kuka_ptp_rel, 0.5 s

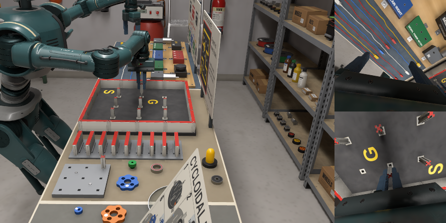R joints 85 9 -85 84 -96 93 -15, 459 26 914, 0 1 -100, -100 0 0, 11. L joints 100 81 -81 103 -84 109 -122, 386 438 1038, 0 0 -100, 57 -82 0, 110. Torso joints 358. Base. Camera 532 -1289 1448, 3 89 -45, 100 -2 3

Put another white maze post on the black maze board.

R: PTP_REL {A1 -0.65, A2 -0.05, A3 -0.48, A4 -0.16, A5 -0.58, A6 -0.67, A7 -0.09}
R: GRIP(0.3)
